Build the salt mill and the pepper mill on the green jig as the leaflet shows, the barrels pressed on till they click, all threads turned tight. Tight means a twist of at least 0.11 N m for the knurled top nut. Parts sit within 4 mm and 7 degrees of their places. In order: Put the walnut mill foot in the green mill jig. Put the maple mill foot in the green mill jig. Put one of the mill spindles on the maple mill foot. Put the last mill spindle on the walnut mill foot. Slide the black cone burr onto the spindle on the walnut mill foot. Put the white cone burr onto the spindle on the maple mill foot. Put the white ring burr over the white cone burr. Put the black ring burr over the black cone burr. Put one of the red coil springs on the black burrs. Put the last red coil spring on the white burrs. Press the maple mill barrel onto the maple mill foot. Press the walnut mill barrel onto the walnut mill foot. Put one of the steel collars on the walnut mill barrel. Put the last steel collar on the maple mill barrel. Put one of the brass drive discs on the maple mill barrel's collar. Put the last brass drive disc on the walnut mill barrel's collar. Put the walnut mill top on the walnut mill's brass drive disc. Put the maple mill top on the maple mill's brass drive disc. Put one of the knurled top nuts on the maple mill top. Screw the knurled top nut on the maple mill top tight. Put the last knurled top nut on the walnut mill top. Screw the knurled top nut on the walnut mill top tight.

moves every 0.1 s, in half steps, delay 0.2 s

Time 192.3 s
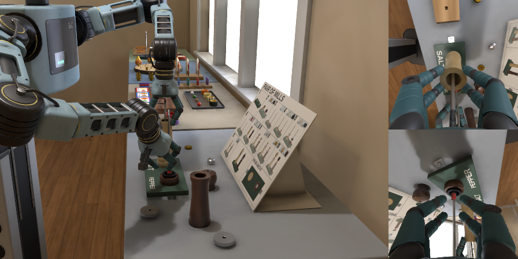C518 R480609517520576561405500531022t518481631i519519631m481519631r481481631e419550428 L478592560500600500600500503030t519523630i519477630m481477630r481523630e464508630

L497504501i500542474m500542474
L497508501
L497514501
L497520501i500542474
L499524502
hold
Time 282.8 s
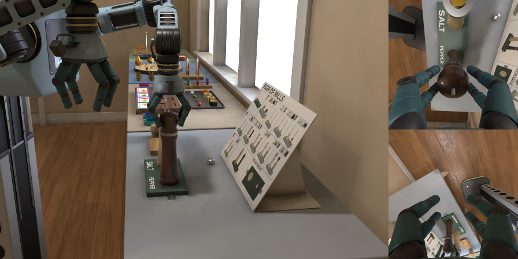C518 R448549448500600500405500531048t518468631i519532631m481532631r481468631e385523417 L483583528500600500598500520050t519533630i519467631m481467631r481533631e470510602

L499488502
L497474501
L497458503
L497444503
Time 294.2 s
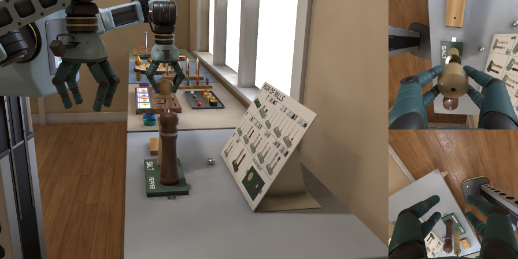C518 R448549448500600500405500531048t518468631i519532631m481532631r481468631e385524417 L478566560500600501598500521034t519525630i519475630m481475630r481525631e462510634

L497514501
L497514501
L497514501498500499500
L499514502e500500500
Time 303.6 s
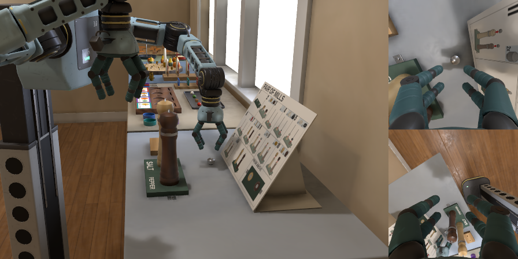C518 R461549467500600500405500532048t518468631i519532631m481532631r481468631e397523437 L514616568499600500599501487036t519526631i519474631m481475631r481526631e483534634

hold
hold
hold
L499506504
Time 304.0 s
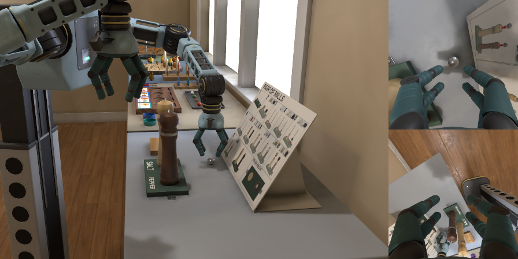C518 R460549468500600500405500532048t518468631i519532631m481532631r481468631e397524437 L515620568500600500599500486036t519526631i519474631m481475631r481526631e483536632

L499512504
L499524504
L497532501
L497538501
L499540502
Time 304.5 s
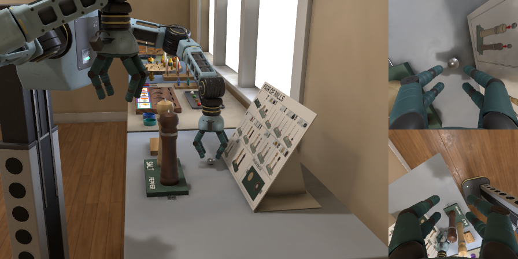C518 R460549468500600500405500532048t518468631i519533631m481532631r481468631e397524437 L515623568500600500599500486036t519526631i519474631m481475631r481526631e483537631

L499534504
L499526502
hold
hold
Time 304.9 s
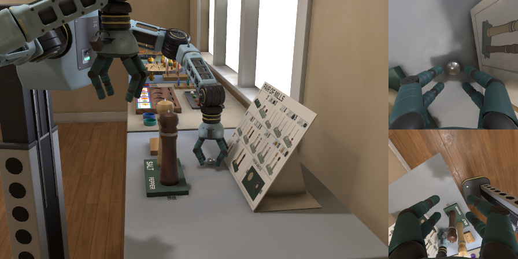C518 R461549468500600500405500532048t518468631i519532631m481532631r481468631e397524437 L515629568500600500599500486036t519526631i519474631m481475631r481526631e482541629

hold
hold
Lt500494500i500506500m500506500r500494500
Lt500488500i500512500m500512500r500488500
Lt500491500i500509500m500509500r500491500
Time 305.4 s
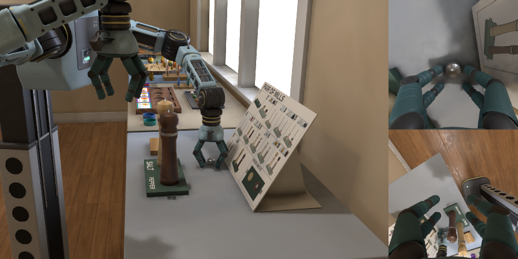C518 R460549468500600500405500532048t518468631i519532631m481532631r481468631e397524437 L515630568500600500599500486035t519526631i519474631m481475631r481526631e482542629

Lt500496499i500506498m500506498r500494498
Lt500495497i500510496m500509496r500491496
Lt500492496i500515494m500512495r500488495
Li500514495
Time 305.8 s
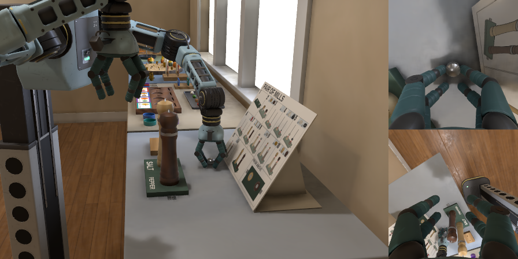C518 R460549468500600500405500532048t518468631i519532631m481532631r481468631e397524437 L515630568500600500599500486021t519518631i519481631m481485630r481516630e482542629

L497496503t500491497i500515495m500507497
L497490503m500504499
L497472501500496500500m500503499r500497499
L494454500500492500500
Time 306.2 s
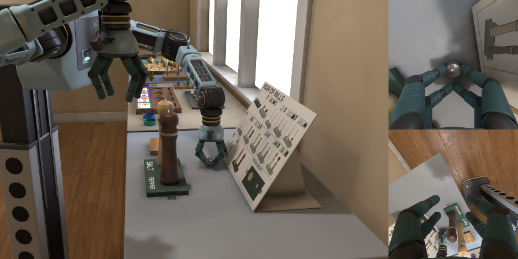C518 R461549468500600500405500532048t518468631i519532631m481532631r481468631e397524437 L515630568500600500599500486019t519517630i519482631m481494627r481507627e482542629

L490426499500482500500
L484402497500472500500
L478382497500460500500
L474372495500454500500
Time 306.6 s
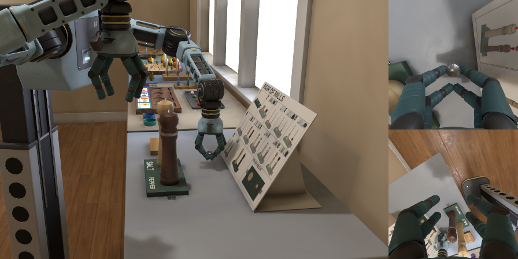C518 R461549468500600500405500532048t518468631i519532631m481532631r481468631e397524437 L514622568500600500600500492019t519517630i519482631m481494627r481507627e483538631

L472364495499450502500
L473362493499448502500
L470362494499446502500e498432512
L468364493499446502500
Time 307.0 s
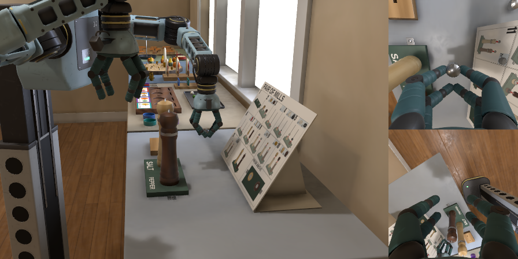C518 R460549468500600500405500532048t518468631i519532631m481532631r481468631e397524437 L510602567501600500598499518019t519517630i519482631m481494627r481507627e483529636

L461370491501446503500
L448382486501446503500
L426400477501448503500
L407418470500448500500
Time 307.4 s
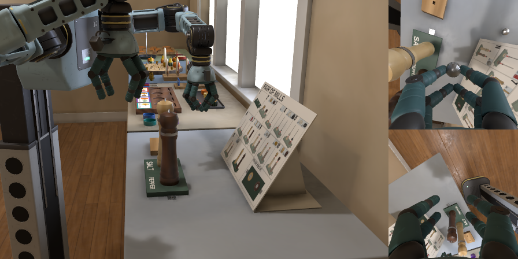C518 R461549468500600500405500532048t518468631i519532631m481532631r481468631e397524437 L505580565501600499589500546019t519517630i519482631m481494627r481507627e482518638

L397440469500450500500
L398458471499454502500
L419482476499464502500
L442504484499476502500
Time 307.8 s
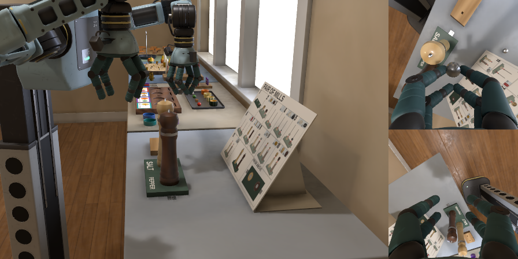C518 R460549467500600500405500532048t518468631i519532631m481532631r481468631e397524437 L491567560501600500572499569019t519517630i519482631m481494627r481507627e482511637

L467514491
L484516497
hold
hold
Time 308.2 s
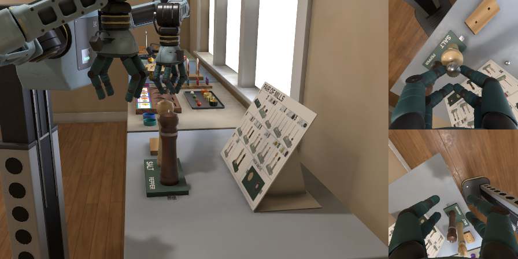C518 R461549468500600500405500532048t518468631i519532631m481532631r481468631e397524437 L482568557501600500562500579019t519517630i519482631m481494627r481507627e482509634

L497502503
hold
hold
hold
L497500501t499490497i500517493m500505498r500495498
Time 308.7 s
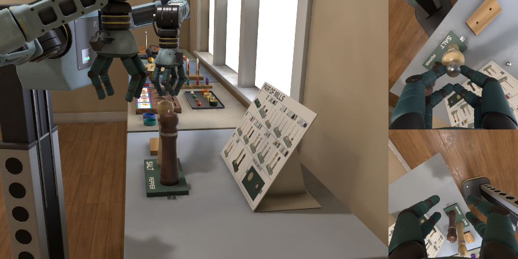C518 R460549468500600500405500532048t518468631i519532631m481532631r481468631e397524437 L482568557500600500562500579019t519517630i519482631m481494627r481507627e482509634

L497504501i500518493r500494498
L497508501
L499510502
L499510502
L497510503
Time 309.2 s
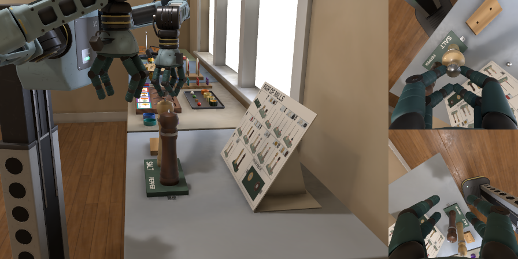C518 R460549468500600500405500532048t518468631i519532631m481532631r481468631e397524437 L482569557500600500562500579018t518517630i519483631m481494627r481506627e482509634

L497512503
L497512503
L499510504
hold
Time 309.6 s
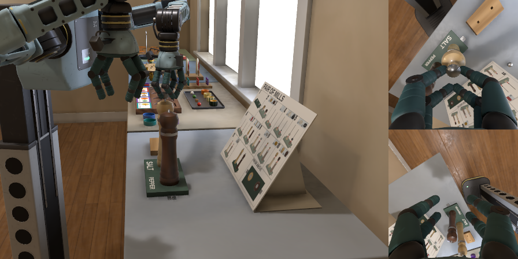C518 R461549468500600500405500532048t518468631i519532631m481532631r481468631e397524437 L482571557500600500562500579018t518517630i519483631m481494627r481506627e482510634

L497498501
L499498502
hold
hold
hold
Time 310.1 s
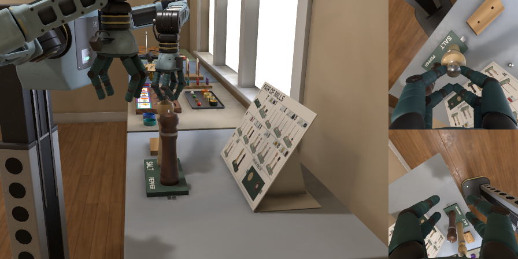C518 R460549468500600500405500532048t518468631i519532631m481532631r481468631e397524437 L482572557500600500562500579018t518517630i519483631m481494627r481506627e482511634

hold
L496500501500522500500
L492500497500550500500t501488496i499519492m500507496r500494496
L486500493500586500500i499519492r500493496
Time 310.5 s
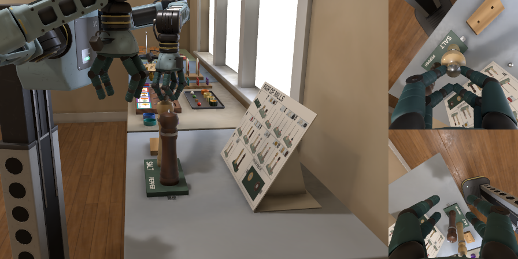C518 R460549468500600500405500532048t518468631i519533631m481532631r481468631e397524437 L482572557500600500562500578018t518517630i519483631m481494627r481506627e482511634

L482500492500616500500i499519492
L477500494500634500500i499519492
L475500498500644500500
L474500502500646500500
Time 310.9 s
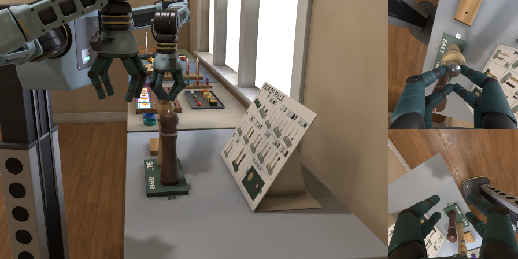C518 R460549467500600500405500532048t518468631i519532631m481532631r481468631e397524437 L480572555500600500595500531018t519517630i519483631m481494627r481506627e483513632

L475500506500648500500
L477500511500648500500
L480500516500648500500
L482500521500648500500
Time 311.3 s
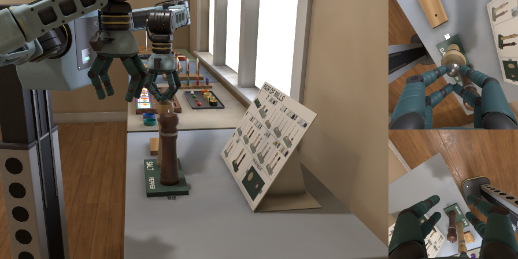C518 R460549468500600500405500532048t518468631i519532631m481532631r481468631e397524437 L476572555500600500592500460018t519517630i519483631m481494627r481506627e483514632

L486500523500648500500
L490500524500648500500e498506525
L495500526500648500500
L500500525500648500500
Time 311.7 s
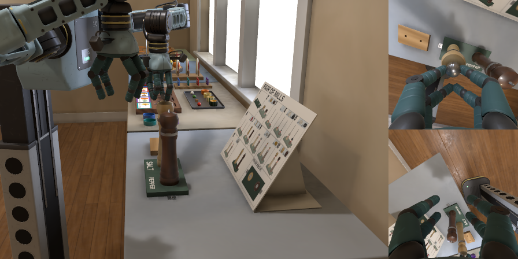C518 R460549468500600500405500532048t518468631i519533631m481532631r481468631e397524437 L474572558500600500533500406018t519517630i519483631m481494627r481506627e483516634

L506500525500648500500
L509500524500648500500
L514500522500648500500
L518500517500650500500
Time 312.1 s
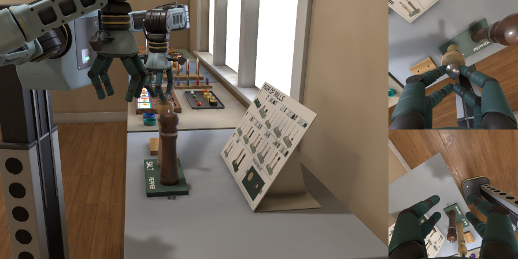C518 R460549468500600500405500532048t518468631i519532631m481532631r481468631e397524437 L474572562500600500453500412018t519517630i519483631m481494627r481506627e483518638

L519500513500648500500
L521500507500648500500
L522500503500648500500e499502502
L522500497500650500500
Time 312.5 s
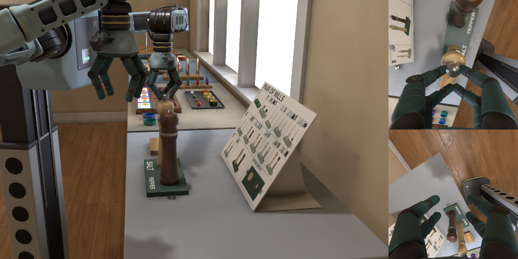C518 R460549468500600500405500532048t518468631i519532631m481532631r481468631e397524437 L477572564500600500403500476018t519517630i519483630m481494627r481506627e482520641

L522500493500650500500
L518500489500648500500
L513500486500644500500
L509500486500626500500
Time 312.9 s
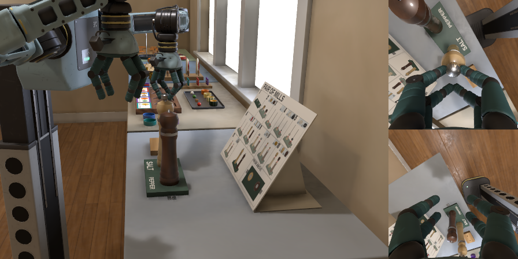C518 R460549468500600500405500532048t518468631i519532631m481532631r481468631e397524437 L481572564500600500417500556018t519517630i519483630m481494627r481506627e482521641

L504500489500600500500
L502500494500564500500
hold
hold
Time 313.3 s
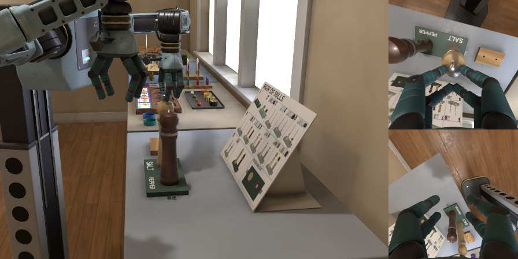C518 R461549467500600500405500532048t518468631i519532631m481532631r481468631e397524437 L483572561500600500470500595018t519517630i519483630m481494627r481506627e483522638

hold
L497500501
hold
Lt500494498i500510496m500503498r500497498
Lt500499500i500499500m500501500r500501500
Lt500502500i500498500m500498500r500502500
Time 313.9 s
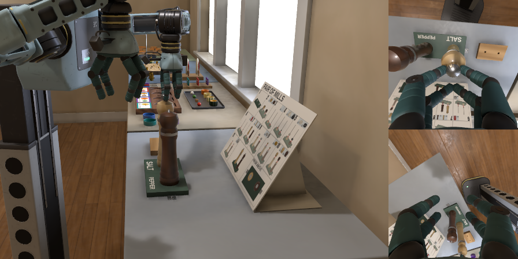C518 R460549468500600500405500532048t518468631i519532631m481532631r481468631e397524437 L483572561500600500478500598019t519517630i519482631m481494627r481507627e483522637

Lt500504500i500496500m500496500r500504500
Lt500507500i500495500m500489502r500510502
Lt499506500i500495500m500487503r500512503
Lt499503500i500498500m500488503r500511503
Li500499500m500492502r500508502
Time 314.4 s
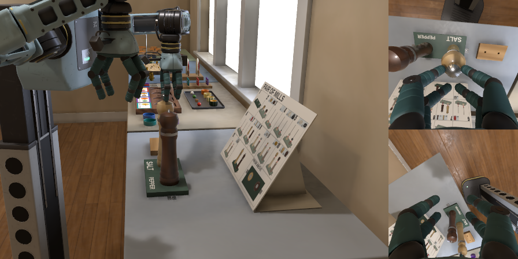C518 R461549468500600500405500532048t518468631i519532631m481532631r481468631e397524437 L483572561500600500478500598029t519523631i519478631m481487628r481513628e483522637

L498498506500488500500m500495501
L497498509500464500500m500497501r500503501
L494498513500430500500r500502501
L488498517500394500500
